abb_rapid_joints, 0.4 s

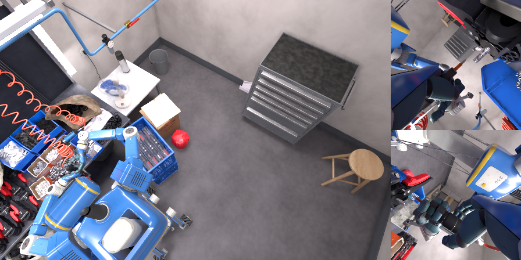R joints 50 49 -52 86 -32 75 9, 516 -21 203, 20 96 -22, -98 20 0, 55, tips 15 12 124, 21 82 125, 4 82 126. L joints 47 43 -66 90 -7 40 -25, 550 -61 150, 59 -80 4, 81 59 -2, 0, tips 36 -64 102, 20 -36 70, 6 -34 70. Torso joints 560. Base. Camera -360 -236 1559, 25 -33 -91, -81 -59 -1
T_ROB_R: MoveAbsJ [50.1,48.7,-51.5,86.2,-31.8,75.0,9.0], vmax, fine, tool0;
T_ROB_R: g_MoveTo 55.4;
T_ROB_R: Set_thumb [15.4,11.6,124.5];
T_ROB_R: Set_index [21.0,81.9,125.2];
T_ROB_R: Set_middle [4.0,82.1,125.5];
T_ROB_L: MoveAbsJ [47.1,43.3,-66.3,89.6,-7.1,39.7,-25.0], vmax, fine, tool0;
T_ROB_L: g_MoveTo 0.0;
T_ROB_L: Set_thumb [35.8,-64.0,102.3];
T_ROB_L: Set_index [19.8,-36.1,70.1];
T_ROB_L: Set_middle [5.7,-34.1,69.6];
Set_torso [559.8];
Set_base [0.0,0.0,0.0];

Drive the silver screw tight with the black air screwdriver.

T_ROB_R: MoveAbsJ [50.0,48.8,-51.5,86.4,-31.8,74.9,9.0], vmax, fine, tool0;
T_ROB_R: g_MoveTo 55.7;
T_ROB_R: Set_thumb [15.5,11.2,124.5];
T_ROB_R: Set_index [21.0,82.1,125.2];
T_ROB_R: Set_middle [4.0,82.2,125.5];
T_ROB_L: MoveAbsJ [47.5,43.7,-66.6,90.1,-7.2,39.1,-24.5], vmax, fine, tool0;
T_ROB_L: Set_thumb [34.7,-65.6,102.1];
T_ROB_L: Set_index [20.4,-44.6,56.5];
T_ROB_L: Set_middle [6.1,-44.2,56.7];
Set_base [-0.1,0.1,0.0];
